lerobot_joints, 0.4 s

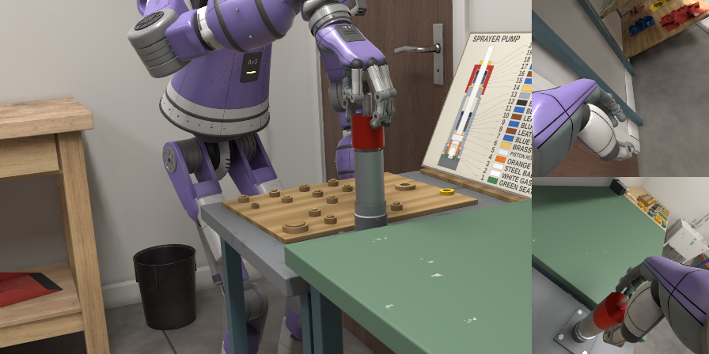R joints 88 40 -51 86 41 -81 44, 647 -248 971, 0 0 -100, 98 -20 0, 59, tips 15 9 125, 24 84 126, 6 83 126, -10 41 66. L joints 17 30 -59 47 -92 -26 152, 197 276 435, 0 0 -100, -100 1 0, 34, tips 15 -22 124, 21 -72 125, 4 -71 126, -12 -72 122. Torso joints 431. Base. Camera 1365 -990 1121, -78 59 -22, 62 78 -7
{"right_j1.pos": 88.2, "right_j2.pos": 40.2, "right_j3.pos": -51.0, "right_j4.pos": 85.5, "right_j5.pos": 40.5, "right_j6.pos": -80.7, "right_j7.pos": 44.3, "right_grip.pos": 61, "right_thumb_x.pos": 14.6, "right_thumb_y.pos": 9.4, "right_thumb_z.pos": 124.8, "right_index_x.pos": 24.1, "right_index_y.pos": 83.7, "right_index_z.pos": 125.7, "right_middle_x.pos": 6.3, "right_middle_y.pos": 83.2, "right_middle_z.pos": 125.6, "right_ring_x.pos": -9.9, "right_ring_y.pos": 40.6, "right_ring_z.pos": 65.6, "left_j1.pos": 17.2, "left_j2.pos": 29.7, "left_j3.pos": -58.8, "left_j4.pos": 46.9, "left_j5.pos": -92.0, "left_j6.pos": -25.7, "left_j7.pos": 151.9, "left_grip.pos": 36, "left_thumb_x.pos": 15.2, "left_thumb_y.pos": -22.3, "left_thumb_z.pos": 124.4, "left_index_x.pos": 21.0, "left_index_y.pos": -71.8, "left_index_z.pos": 125.3, "left_middle_x.pos": 4.1, "left_middle_y.pos": -71.4, "left_middle_z.pos": 125.6, "left_ring_x.pos": -12.4, "left_ring_y.pos": -72.1, "left_ring_z.pos": 121.6, "t1.pos": 430.6, "forward.pos": 0.0, "left.pos": 0.0, "turn_left.pos": 0.0}

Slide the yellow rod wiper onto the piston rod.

{"right_j1.pos": 89.3, "right_j2.pos": 44.1, "right_j3.pos": -48.5, "right_j4.pos": 85.6, "right_j5.pos": 44.1, "right_j6.pos": -81.1, "right_j7.pos": 39.7, "right_grip.pos": 62, "right_thumb_x.pos": 14.6, "right_thumb_y.pos": 9.5, "right_thumb_z.pos": 124.9, "right_index_x.pos": 24.1, "right_index_y.pos": 84.2, "right_index_z.pos": 125.7, "right_middle_x.pos": 6.3, "right_middle_y.pos": 83.1, "right_middle_z.pos": 125.7, "right_ring_x.pos": -9.9, "right_ring_y.pos": 40.6, "right_ring_z.pos": 65.7, "left_j1.pos": 17.3, "left_j2.pos": 29.7, "left_j3.pos": -58.9, "left_j4.pos": 46.8, "left_j5.pos": -92.1, "left_j6.pos": -25.6, "left_j7.pos": 152.1, "left_grip.pos": 36, "left_thumb_x.pos": 14.8, "left_thumb_y.pos": -22.5, "left_thumb_z.pos": 124.9, "left_index_x.pos": 20.9, "left_index_y.pos": -71.2, "left_index_z.pos": 125.4, "left_middle_x.pos": 4.1, "left_middle_y.pos": -71.5, "left_middle_z.pos": 125.6, "left_ring_x.pos": -12.5, "left_ring_y.pos": -72.5, "left_ring_z.pos": 121.7, "t1.pos": 430.7, "forward.pos": 0.0, "left.pos": 0.0, "turn_left.pos": 0.0}
